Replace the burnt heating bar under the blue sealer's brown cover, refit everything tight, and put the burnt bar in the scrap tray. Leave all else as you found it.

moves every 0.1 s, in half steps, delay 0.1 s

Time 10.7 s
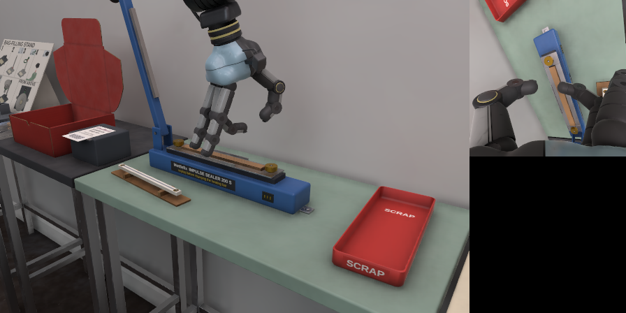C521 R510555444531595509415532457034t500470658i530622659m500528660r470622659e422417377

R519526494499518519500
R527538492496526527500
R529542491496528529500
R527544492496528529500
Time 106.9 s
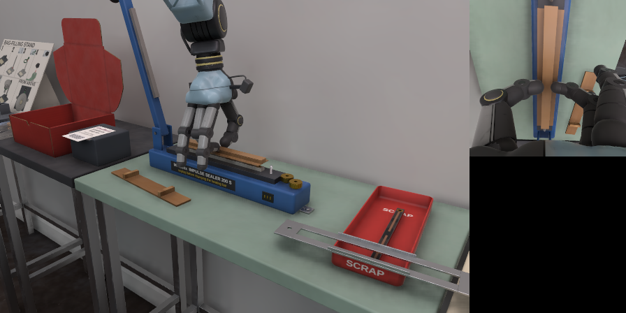C521 R492574463511599492438500421011t500481658i530595676m500516660r470595676e442444380

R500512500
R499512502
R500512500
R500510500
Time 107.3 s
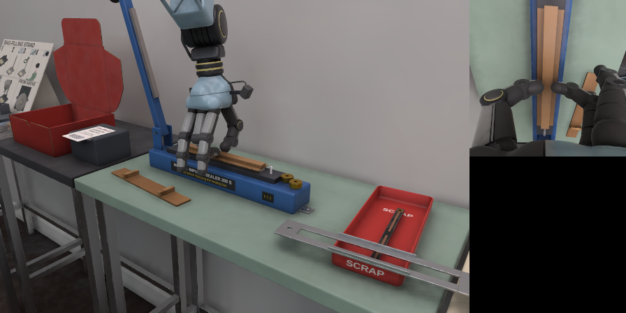C521 R492577463511599492438500421011t500481658i530595676m500516660r470595676e443445381

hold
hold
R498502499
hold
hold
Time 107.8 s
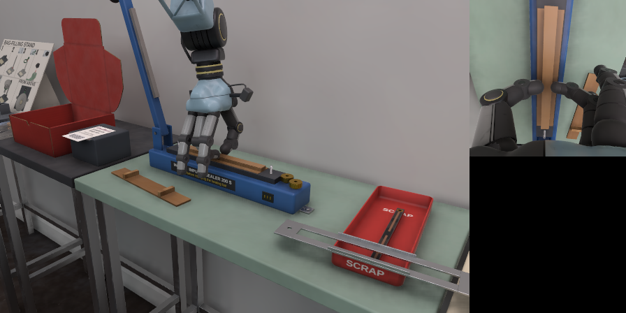C521 R492578463511599492438500421012t500480658i530595676m500516660r470595676e443446381

R500502500
Rt500504498m500493497
Rt500501499m500498499
Rt500499500m500501500
hold
Rt500498500
Rm500502500
Rt500496500m500504500
Rt500495500i500510495m500507500r500510495
Ri500517491r500517490
Ri500517490r500517490
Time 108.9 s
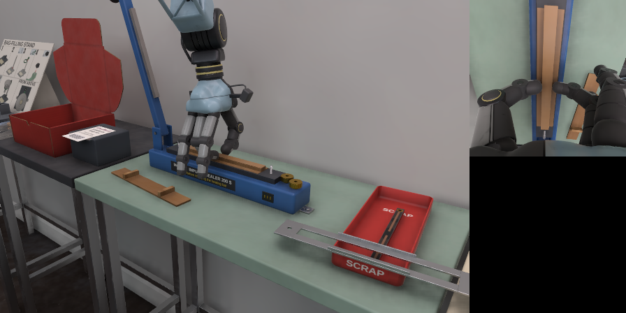C521 R492578463511599492438500421021t500476658i530599674m500521660r470600674e443446381

Rt500499500i500516489m500501500r500516489
Ri500513490r500514490
R500496500i500511491r500510492
R500484500i500507494r500506495
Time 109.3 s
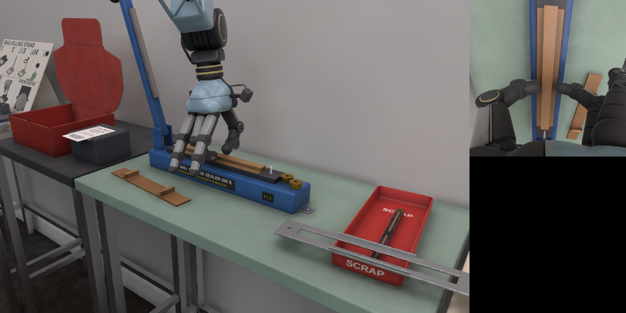C521 R492578463511599492438500421025t500475658i530617663m500523660r470618663e443446381

R500472500r500503497
R500468500i500502498
R499472502
R497484500r500501499
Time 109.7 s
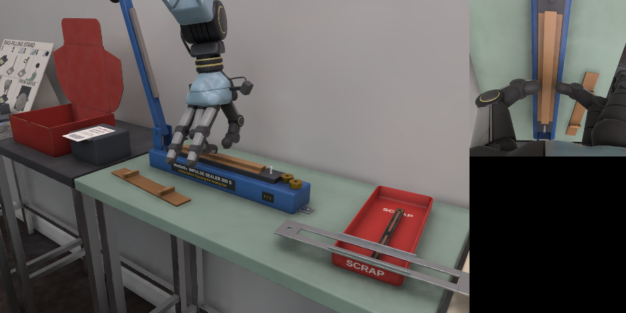C521 R492574463511599492438500421025t500474658i530624657m500523660r470624658e441443380

hold
hold
hold
Rt500498503i500499501m500503503r500499501
Rt500484514i500491508m500517513r500491507
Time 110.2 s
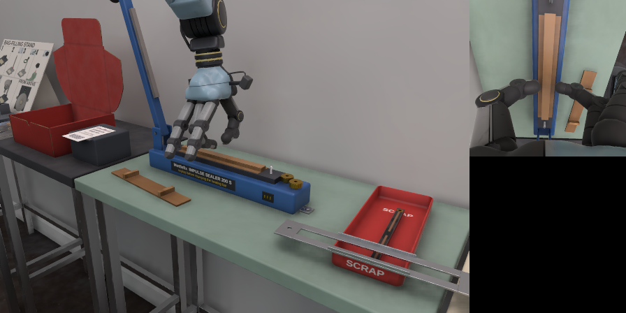C521 R492572463511599492438500421025t500474658i530624657m500523660r470624657e441442380

Rt500463520i500479515m500541520r500479515
Rt500447517i500471519m500552516r500471519
Rt500448506i500474514m500545506r500475514
Ri500484508r500484508
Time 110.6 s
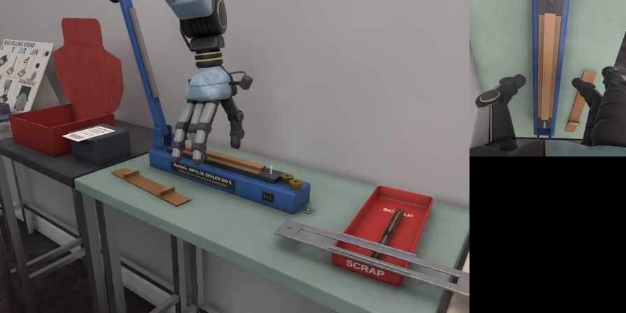C521 R492572463511599492438500421111t500434680i530602673m500569681r470602673e441442380

Rt500482496m500515497
Rm500508498
Rt500497499
R501490498t500501499i500496500m500497499r500496500
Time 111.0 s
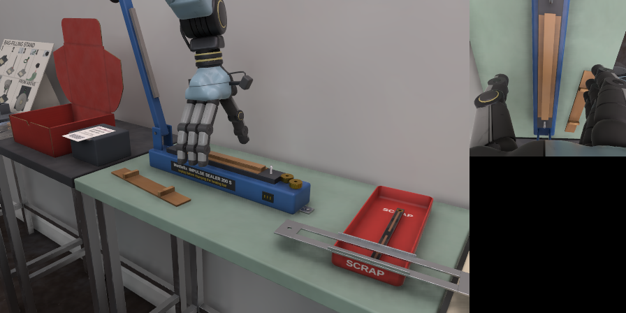C521 R492572463511599492438500421152t500409676i530591678m500589678r470591678e441442380

R501474498t500506500i500493500m500492500r500492500
R510468485502500497500t500509500i500490500m500489500r500490500
R523478465503500492500t500510500i500490500m500490500r500490500
R537490440505498486500t500509500i500490500m500490500r500490500
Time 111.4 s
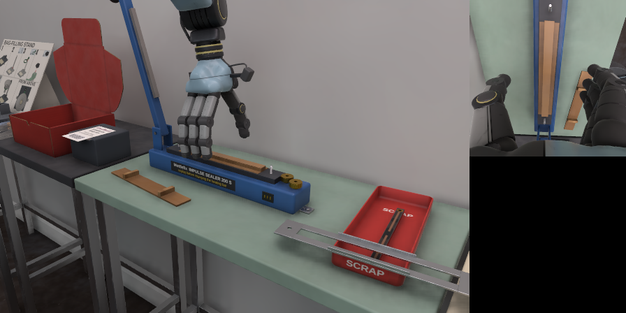C521 R493567461513599492438502421141t500416676i530581678m500580678r470581678e439439378

R549494427505498482500t500508500i500490500m500490500r500490500
R554492416507498480500t500507500i500489500m500489500r500489500e473480437
R558492411506498477500t500506500i500489500m500489500r500489500e472482436
R557494408506498477500t500507499i500489500m500489500r500489500
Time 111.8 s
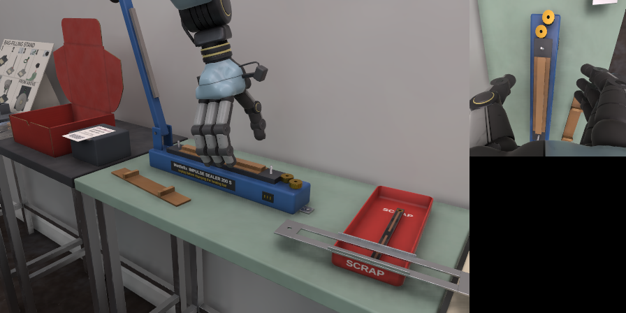C521 R504566445525597497440513421119t500425677i530568678m500567678r470569678e434435368

R558494411505498482500t500507499i500489500m500489500r500489500
R558494411504498488500t500508499i500489500m500489500r500489500
R561498411501498491500t500509500i500489500m500489500r500488500
R561500411500498497500t500510500i500489500m500488500r500488500e494524447
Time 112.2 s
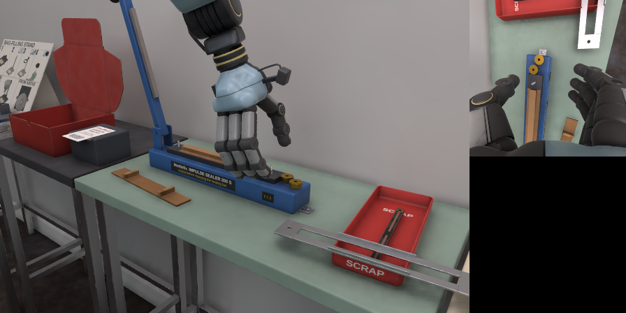C521 R518564424537593500444523420095t500434676i530554678m500552678r470554678e428434353

R562500412498498503500t500511500i500488500m500490500r500488500e501536447
R563502410498498510500t500511500i500495500m500495500r500495500e507548449
R564504413498498516500t500510500i500495500m500497500r500496500e515560454
R564506413499498522500t500510500m500498500e522572462
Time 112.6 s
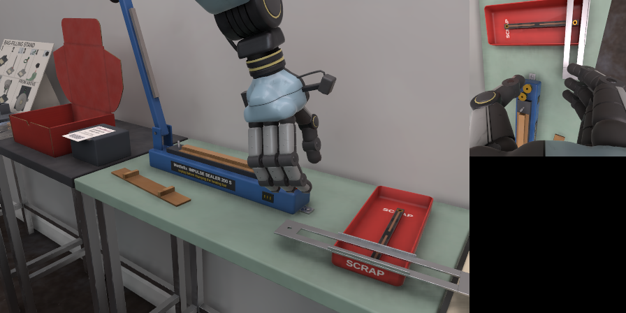C521 R531565405530595500444518419075t500446676i530544678m500544678r470544678e430444343

R565506411499498526500t500510500e530580475
R562510416499496529500t500502500i500497500m500497500r500497500
R558516421500496527500t500501500i500499500m500499500r500499500
R551526431499498522500t500502500
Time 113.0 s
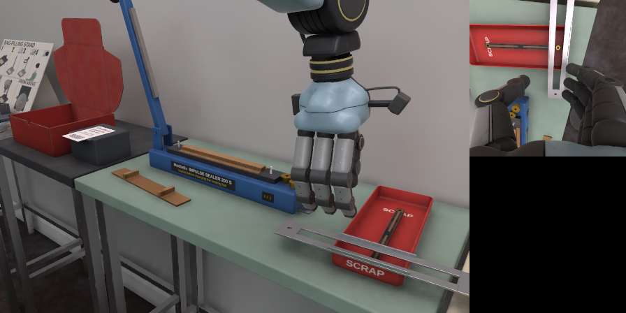C521 R544567387510599501444507418066t500452676i530542678m500541678r470542678e437462340

R542536444499500519500i500499500m500499500r500499500
R528542464498500513500t500506499i500497499m500498499r500497499
R517544480t500502500i500501500m500501500r500500499
R506532492497500500500i500501500m500501500r500501500
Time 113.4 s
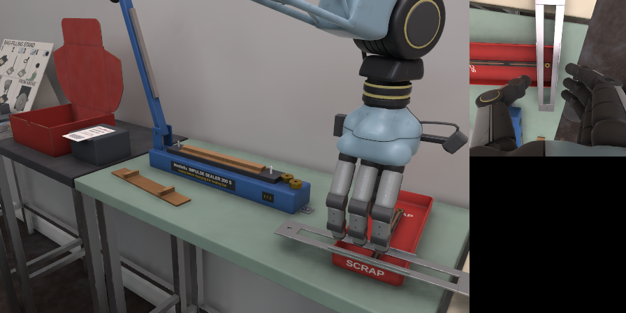C521 R550576379500600501444501417061t500456676i530540678m500540678r470540678e444475344

hold
hold
R500498500
hold
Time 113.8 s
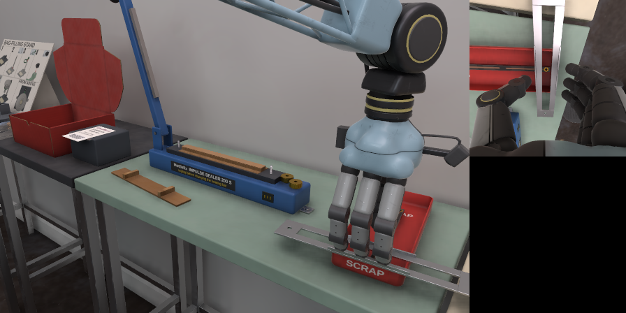C521 R551577378500600500443500418063t500455676i530541678m500542678r470542678e444476345

R500500500
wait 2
R504506501500498500500
R507512500500496500500
R506518499
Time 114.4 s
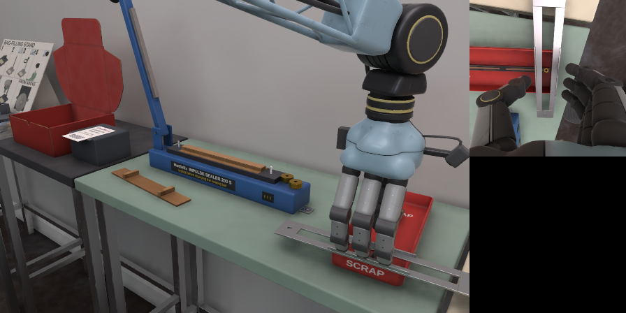C521 R551578378500600500444500417063t500455676i530541678m500542678r470542678e444477345

R503516500
R500516500
R499518502
R500520500
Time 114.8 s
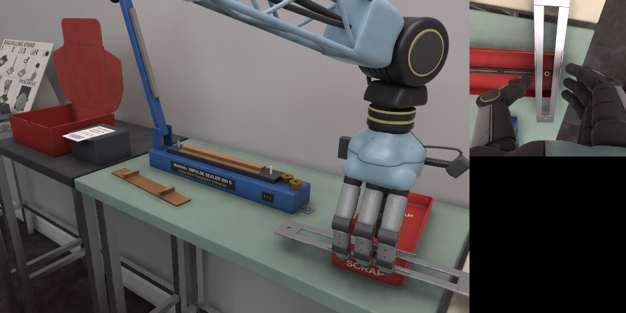C521 R552582378500600500445500417063t500455676i530541678m500542678r470542678e445480346

R500518500
R500510500
hold
hold
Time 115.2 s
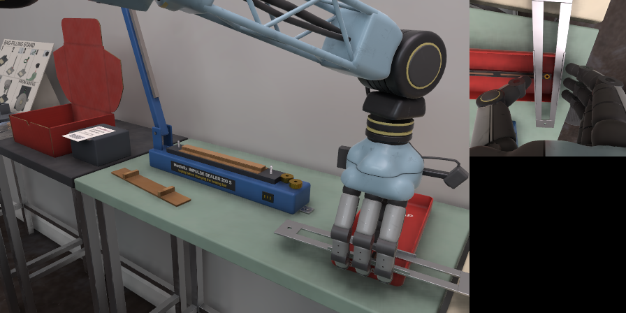C521 R552585378500600500445500417063t500455676i530541678m500542678r470542678e446482346

hold
R500500500t500502500i500498500m500498500r500498500
Rt500505500i500495500m500495500r500495500
Rt500505500
Rt500505500i500495500m500495500r500495500
Rt500505500i500495500m500495500r500495500
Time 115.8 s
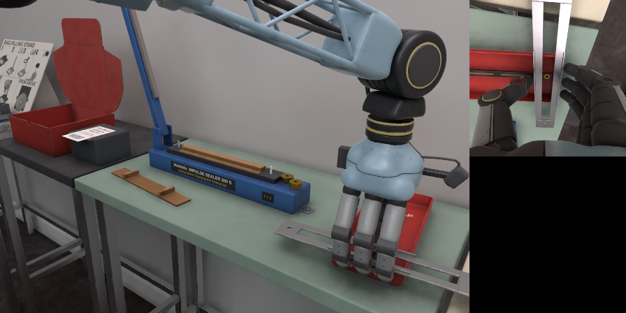C521 R552585378500600500445500417054t500460676i530537678m500537678r470537678e446482346

Rt500506500i500494500m500495500r500495500
Rt500506500i500494500m500495500r500495500
Rt500501500i500499500m500499500r500499500
Rt500506498i500498499m500497499r500498499
Rt500511497i500496498m500495498r500496498
R500496500t500514496i500494498m500494498r500494498
R499478502t500512497i500493499r500494499
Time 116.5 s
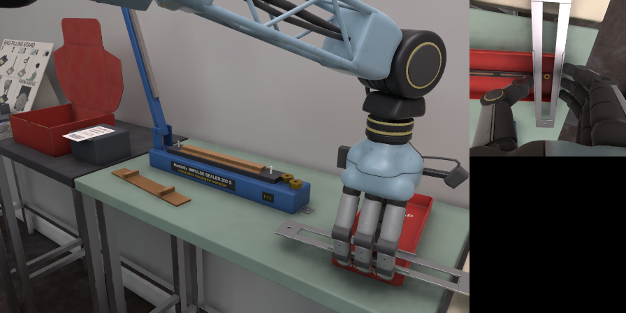C521 R552585378500600500445500417048t500463676i530534678m500534678r470534678e446482346

R498454503t500512497i500493499m500493499
R491434509503500500500
R483426520505500496500r500493499
R470432540509502494500
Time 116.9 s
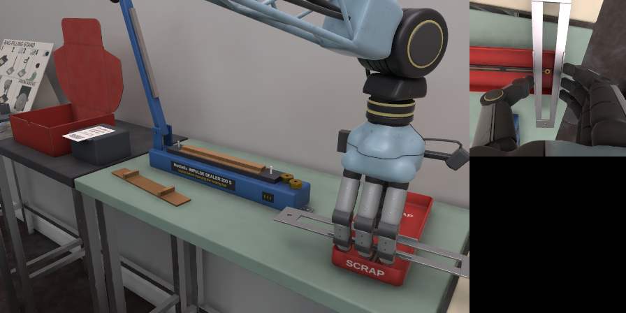C521 R551577379501600501445501417047t500463676i530534678m500534678r470534678e444477345

R456444559513502492500
R443464575517502490500
R437480583520502489500
R433488588520502489500
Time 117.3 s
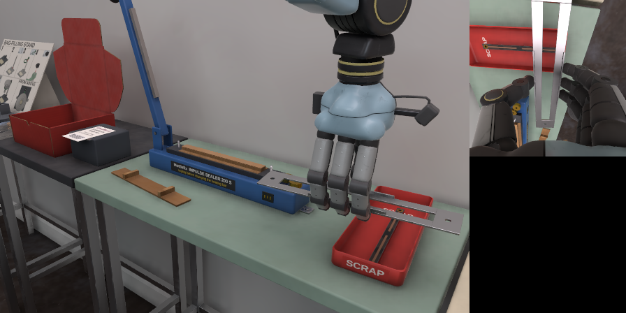C521 R543565390507599508444511418047t500463676i530534678m500534678r470534678e437464338

R434492590520502489500
R434494590517502490500
R435496589513502492500
R435498592508502496500
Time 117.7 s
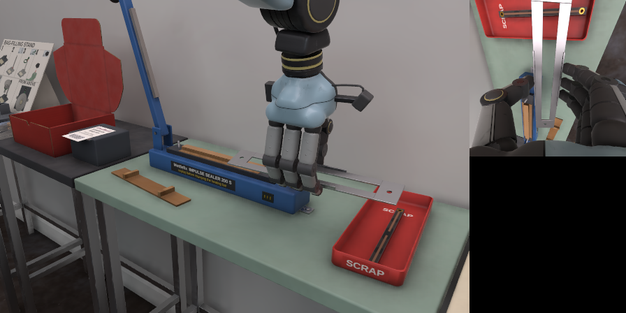C521 R530564409515597520444525421047t500463676i530534678m500534678r470534678e430456332

R435500592
R435500592500502503500
R437502593495502507500
R437504593488502511500
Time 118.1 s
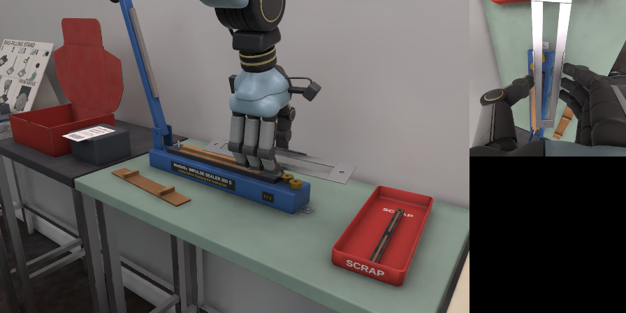C521 R516563428517596523443529423047t500463676i530534678m500534678r470534678e430448338

R439506594482502515500
R439506594480502515500
R439508589480502515500
R445510581482502515500
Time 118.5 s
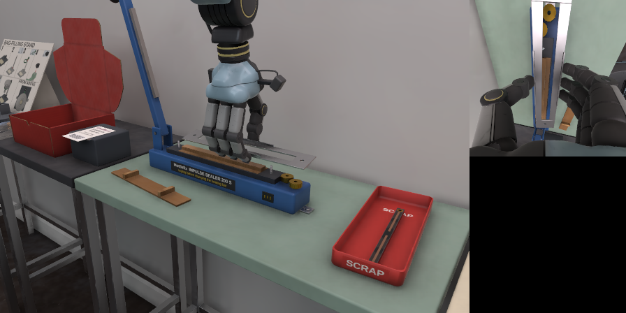C521 R503565447509599512440515421047t500463676i530534678m500534678r470534678e435442357

R453514570484502513500
R469522547489502509500
R484526526
R495518507499500502500
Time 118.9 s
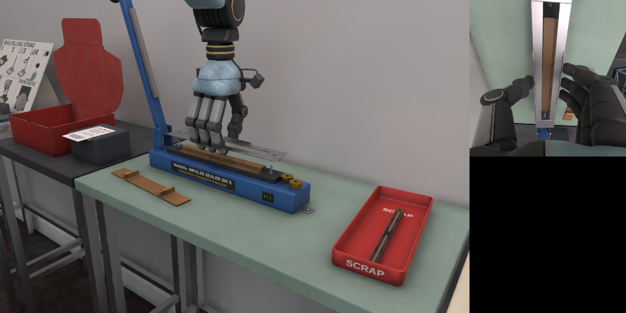C521 R493568462501600501438501421047t500463676i530534678m500534678r470534678e440443374

R500506500
hold
hold
hold
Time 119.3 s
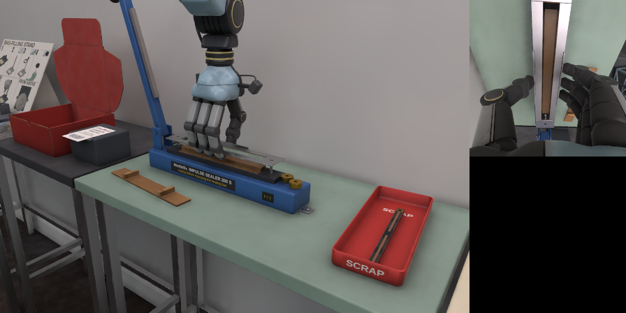C521 R492571462500600500438500421047t500463676i530534678m500534678r470534678e441444375

hold
R497500500
R500504500
R500508500
R500512500
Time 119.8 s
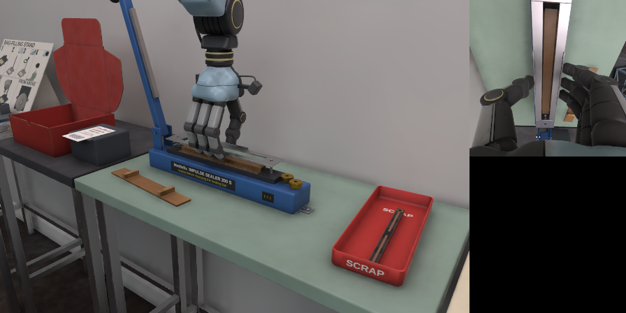C521 R492572462500600500438500421047t500463676i530534678m500534678r470534678e442445375

R498512499
R500512500
R500514500
R499514502500502500500
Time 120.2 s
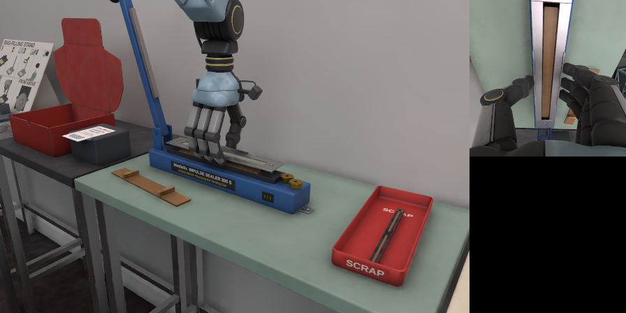C521 R492575462500600500438500421047t500463676i530534678m500534678r470534678e442446376

R497514500
R500512500
R500508500
hold
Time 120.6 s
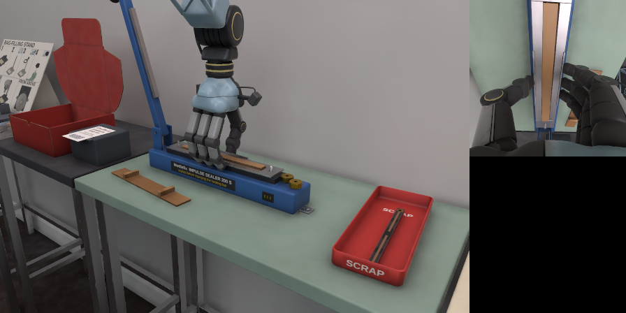C521 R492577462500600500438500422047t500463676i530534678m500534678r470534678e443448376

hold
hold
hold
Rt500508499i500498500m500496500r500499500
Rt500493504i500516505m500510503r500517505
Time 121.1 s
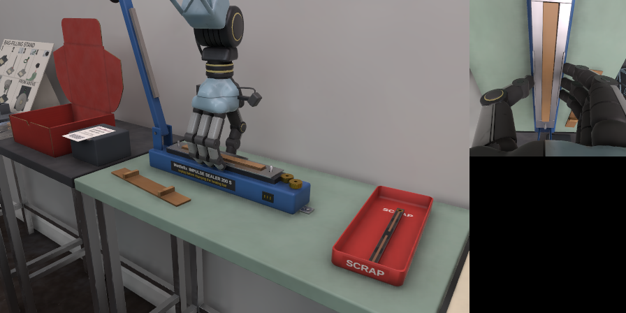C521 R492577462500600500438500422047t500463676i530534678m500534678r470534678e443448376

Rt500469507i500553500m500534505r500554500
Rt500453502i500573489m500543502r500572489
Rt500454497i500572475m500544496r500571475
Rm500528495
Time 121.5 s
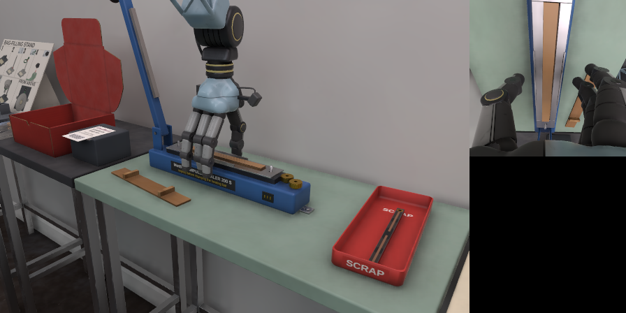C521 R492577462500600500438500422127t500425681i530603672m500575682r470603672e443448376

Rr500521485
Rt500492497i500507494m500506498
hold
R500496500t500500499m500497500
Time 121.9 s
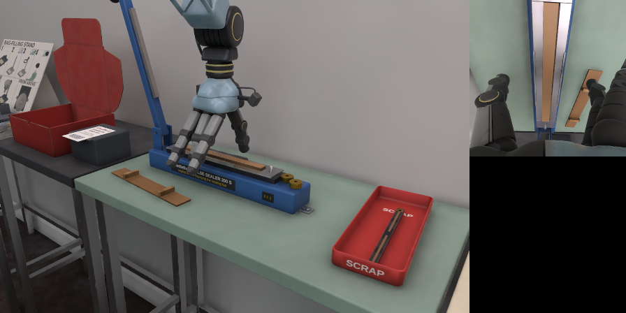C521 R492577462500600500438500422152t500410677i530624658m500590678r470622660e443448376

R500486500t500505499m500493500
R500476500t500508500m500491500
R501472498t500510499m500490499
R507474493500500497500t500510500m500490500
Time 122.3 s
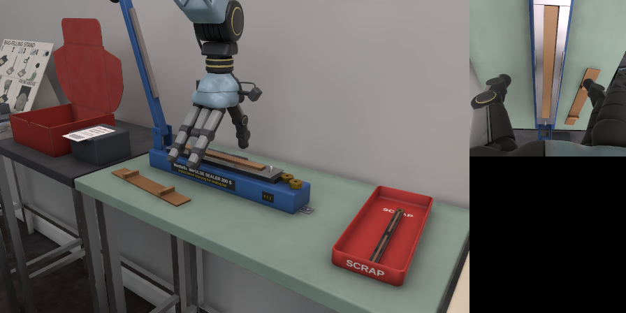C521 R492574462500600500438500422142t500416676i530624657m500582679r470621660e442446376

R518476485502500494500t500508500m500490500
R528480478504500491500t500507500m500489500
R534486473505500489500t500506500m500489500
R535490471504502488500t500506500m500489500
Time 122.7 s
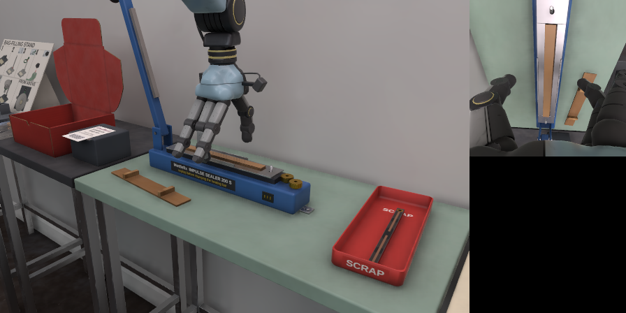C521 R497569459505600502438505422120t500426676i530624657m500569678r470621660e440443373

R536492469505502486500t500507499m500489500
R539494469504500488500t500508499m500489500
R540498467502500490500t500508500m500488500
R541500470t500508500m500488498
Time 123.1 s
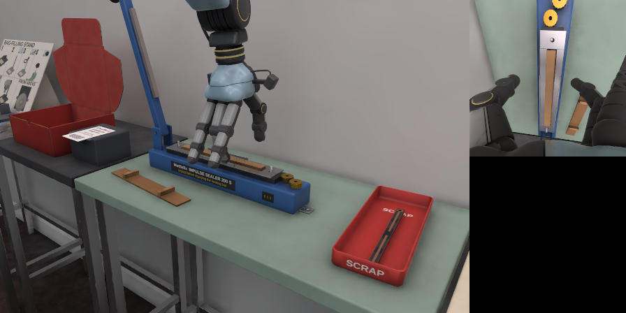C521 R505568453514599505438512422098t500434676i530624657m500555678r470621660e438441369

R541500470500502497500t500509500m500488493
R542500468499502502500t500509500m500489488e510524483
R542502468498502506500t500509500m500490485e513532485
R542504468497502508500t500509500m500490489e517536490
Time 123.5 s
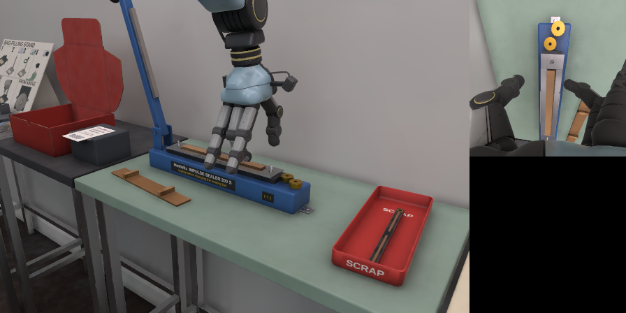C521 R514568446514599504437512423073t500443676i530624657m500539669r470621660e439443365

R542504471498502510500t500509497m500490494e518538498
R540506474496500512500t500511492m500496498e520540502
R538508473496500512500t500511487m500497499
R533514477496500512500t500511484m500497499
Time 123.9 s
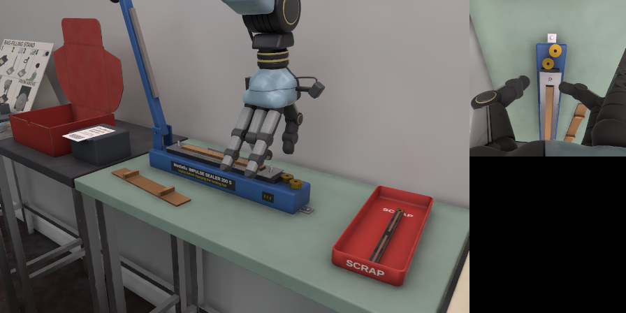C521 R523569439505600502436504423050t500457670i530624657m500530661r470621660e444454364

R528520481496502509500t500510488
R518524488t500509494
R508524496499500502500t500506499m500499500
R501516498t500496505i500499500m500496499r500502498
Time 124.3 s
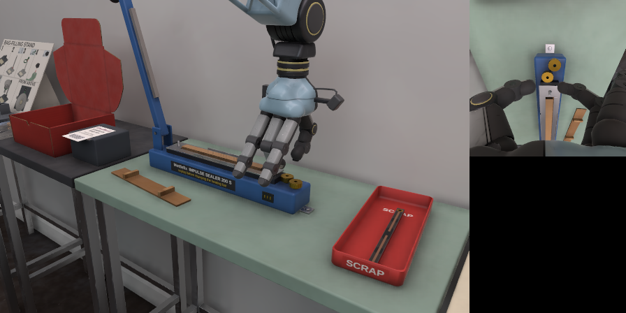C521 R527574437500600500436500424036t500468657i530624657m500527660r470621660e447460366

R500508500t500494503i500500499m500499500r500503497
Rt500498499i500501499
R498500499t500502497
Rt500503498r500504496
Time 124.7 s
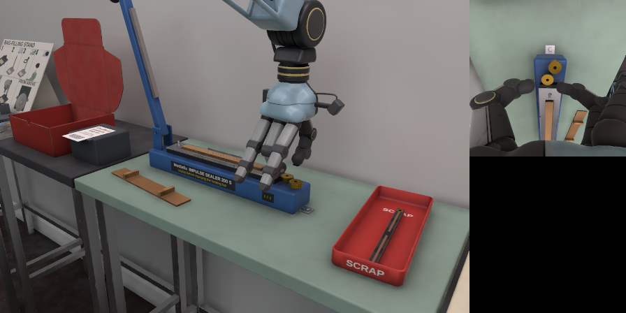C521 R527575436500600500436500424037t500465659i530625656m500526660r470621661e447461366

Rm500501500
Rt500504500
Rt500504499i500498502m500497499r500504497
Rt500502500i500499500m500501500r500505496
R499504502t500502499i500499501m500498499
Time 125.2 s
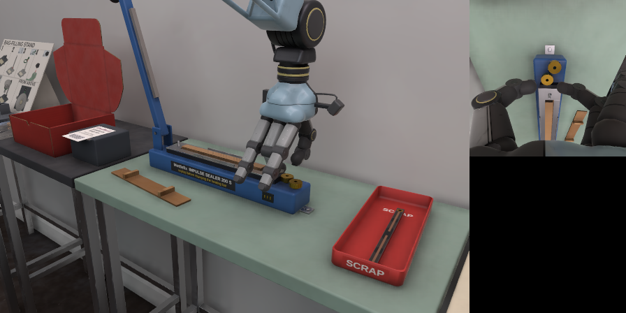C521 R527575436500600500436500424034t500469658i530625657m500526660r470620661e447461366

R497512500t500501500i500501499m500502501
R497520500
R500524500
R500524500
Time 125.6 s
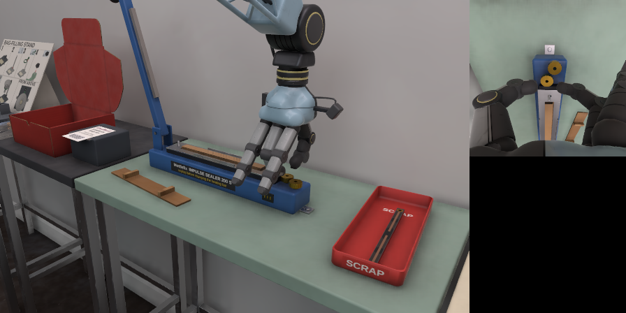C521 R527577436500600500435500424033t500470658i530625657m500527660r470623658e447462366

R500524500
R500518500
hold
hold
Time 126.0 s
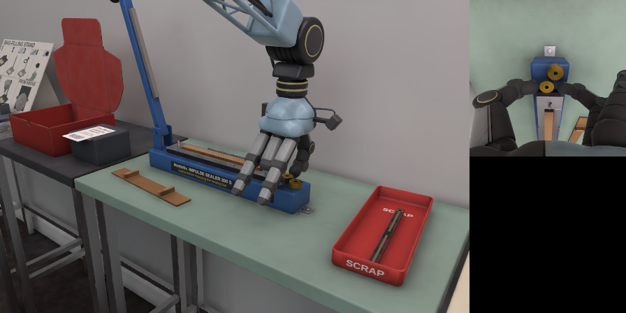C521 R527583436500600500435500424034t500470658i530625657m500527660r470623658e448465367

hold
R499500502500498500500t500504500m500496500
R500500500500496500500t500507500m500493500
R500500500500496500500t500510500m500495500
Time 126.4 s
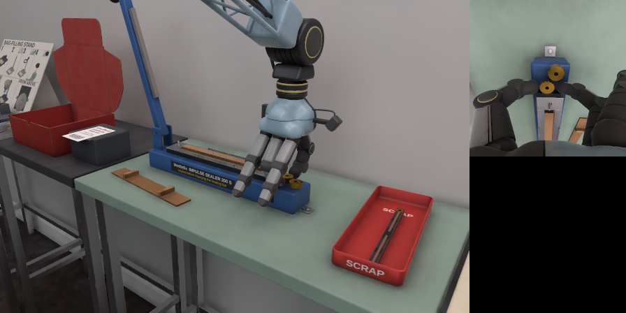C521 R527583437500600500437500423028t500473658i530625657m500524660r470623658e448465367

R500500500500496500500t500504500m500495500
R499500502500496500500t500498500m500495500
R500500500500494500500t500498499i500499501m500496498r500501499
R500500500500494500500t500501498i500494505m500493496r500497502
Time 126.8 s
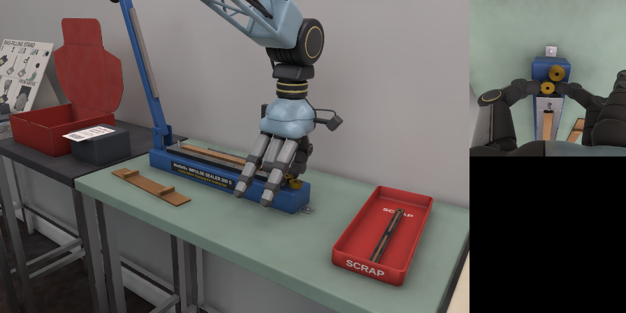C521 R527583437500600500439500421022t500475658i530625657m500520661r470623658e448465366

R500496500500496500500t500505497i500493506m500492495r500493506
R499482502i500493506r500491507
R498464499t500506498i500492506m500492497r500493505
R497448500i500492506r500494504
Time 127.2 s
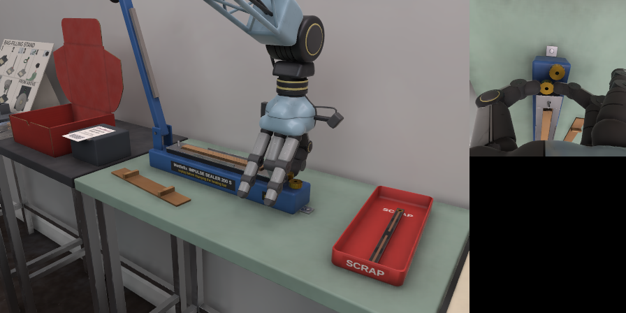C521 R527580437500600500441500419020t500476657i530618663m500519659r470614666e448465366

R496442502i500492506r500493505
R484446508t500506498i500492505m500491497r500492505
R471458516i500492505r500494504
R463474521r500498501
